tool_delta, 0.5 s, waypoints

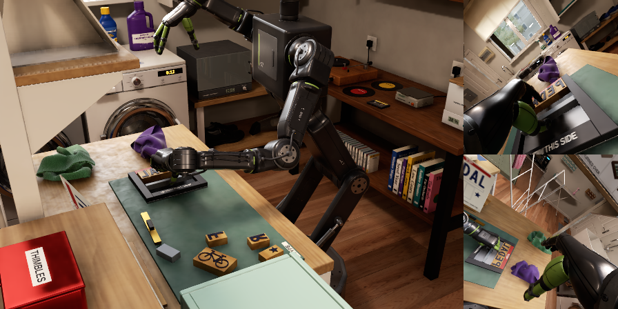R -172 390 1533, 0 100 0, -94 0 -34, 96, tips 15 -12 123, 21 106 124, 4 106 125, -13 107 122, -28 104 102. L -212 746 1376, -22 90 37, 43 43 -80, 25, tips 15 -19 124, 15 -74 125, 7 -43 74, -10 -40 66, -21 -39 60. Base. Camera 788, -1 44 90, 100 2 0

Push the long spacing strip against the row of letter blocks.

R500500500500500500500 L499477510501500500501t500501500i500500500m500500499r500500500l501500500 B500500500
